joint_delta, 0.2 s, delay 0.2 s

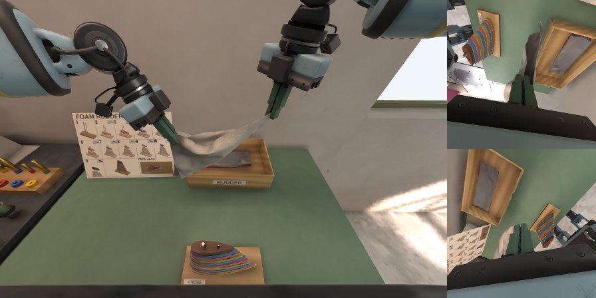R joints 146 29 -104 92 125 -89 110, 464 -113 417, 1 11 -99, -76 -64 -8, 2. L joints 140 42 -109 102 -49 70 -40, 457 126 345, -8 -42 -90, 100 -5 -6, 3. Torso joints 465. Base. Head 0 43. Camera 159 0 588, 73 0 -68, 0 -100 0

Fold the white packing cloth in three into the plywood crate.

R516506464509491499651503 L545434484467468561551503 B500500500 E500499
